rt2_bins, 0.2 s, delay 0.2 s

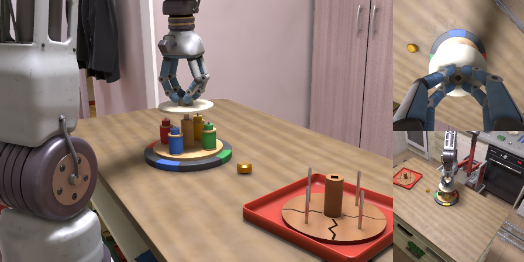R 665 249 150, 1 1 -100, -61 79 0, 11, tips 19 -14 145, 18 14 146, -18 13 145, -18 -15 146. Base. Camera 251 -664 373, 42 86 -30, 89 -44 -4

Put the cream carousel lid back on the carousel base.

0 128 128 125 128 128 128 254 128 128 128 128 128 128 128 128 128 128 128 128 128 128 128
